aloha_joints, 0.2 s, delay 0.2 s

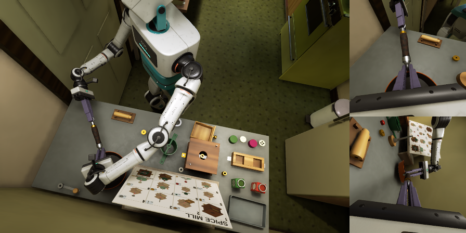R joints 28 13 -25 87 -94 60 -134, 538 53 959, 23 95 -23, 33 15 93, 5. L joints 74 29 -69 32 -68 95 -103, 578 221 915, -16 -65 -74, -97 24 0, 11. Torso joints 382. Base. Camera 408 559 1866, -25 -28 -93, -82 57 5
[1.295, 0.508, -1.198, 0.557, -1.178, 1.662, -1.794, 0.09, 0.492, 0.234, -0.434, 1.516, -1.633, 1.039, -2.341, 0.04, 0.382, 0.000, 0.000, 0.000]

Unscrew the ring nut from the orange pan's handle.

[1.294, 0.514, -1.195, 0.561, -1.176, 1.658, -1.786, 0.00, 0.492, 0.238, -0.433, 1.520, -1.631, 1.042, -2.337, 0.33, 0.382, 0.000, 0.000, 0.000]
